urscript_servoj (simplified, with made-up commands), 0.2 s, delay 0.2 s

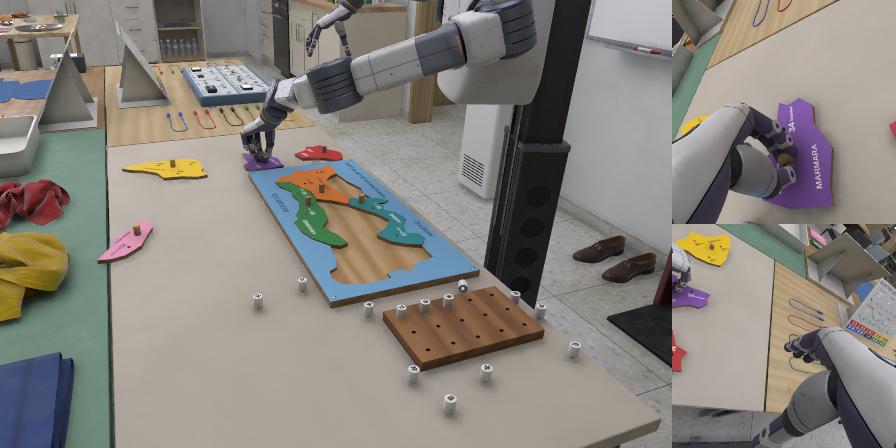R joints 90 105 -82 131 -102 63 -150, 400 -420 259, 0 0 -100, 100 0 0, 96, tips 15 -12 123, 21 106 124, 4 106 125, -13 107 122, -28 104 102. L joints 71 2 -99 68 51 -44 43, 586 -144 19, 0 -1 -100, -77 64 0, 6, tips 15 -37 124, 24 -57 125, 6 -58 125, -10 -40 63, -21 -39 57. Torso joints 700. Base. Camera 410 1294 549, -2 -89 -46, -100 2 1
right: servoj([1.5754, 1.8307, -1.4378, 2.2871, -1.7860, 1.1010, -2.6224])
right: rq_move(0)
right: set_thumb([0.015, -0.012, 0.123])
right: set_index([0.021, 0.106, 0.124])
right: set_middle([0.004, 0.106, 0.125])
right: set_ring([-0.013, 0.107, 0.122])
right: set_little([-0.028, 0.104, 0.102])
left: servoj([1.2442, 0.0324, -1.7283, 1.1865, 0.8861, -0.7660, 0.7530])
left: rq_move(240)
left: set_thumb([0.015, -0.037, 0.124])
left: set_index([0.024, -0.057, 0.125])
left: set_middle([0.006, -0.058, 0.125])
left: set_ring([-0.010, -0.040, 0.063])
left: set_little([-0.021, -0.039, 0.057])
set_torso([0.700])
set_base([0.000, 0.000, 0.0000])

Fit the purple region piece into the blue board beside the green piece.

right: servoj([1.5769, 1.8314, -1.4353, 2.2887, -1.7842, 1.1040, -2.6221])
left: servoj([1.3163, 0.0705, -1.7222, 1.2810, 0.9260, -0.8177, 0.7783])
left: rq_move(255)
left: set_thumb([0.016, -0.048, 0.120])
left: set_index([0.023, -0.051, 0.123])
left: set_middle([0.006, -0.053, 0.123])
left: set_ring([-0.010, -0.040, 0.059])
left: set_little([-0.020, -0.040, 0.054])
set_base([0.000, 0.000, -0.0001])
